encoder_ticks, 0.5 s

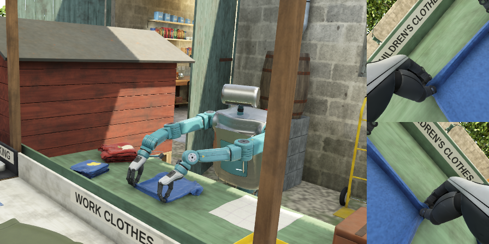R joints 96 10 -78 40 60 -51 25, 784 -124 21, 7 0 -100, 98 16 7, 0, tips 16 42 123, 19 57 125, 4 55 124. L joints 99 7 -88 35 70 -48 25, 787 105 22, 7 -1 -100, -98 18 -7, 0, tips 18 -43 123, 22 -57 126, 4 -54 124. Torso joints 166. Base. Camera 1865 1278 718, -69 -69 -20, -72 69 6
3139,2166,1159,2504,2727,1465,2335,0,16,42,123,19,57,125,4,55,124,3179,2124,1044,2446,2840,1508,2332,0,18,-43,123,22,-57,126,4,-54,124,166,0,0,2048

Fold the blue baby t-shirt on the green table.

3130,2183,1155,2537,2699,1491,2367,3,15,35,125,21,59,125,4,59,125,3175,2140,1034,2479,2808,1535,2371,1,15,-37,124,21,-57,125,4,-58,124,166,0,0,2048
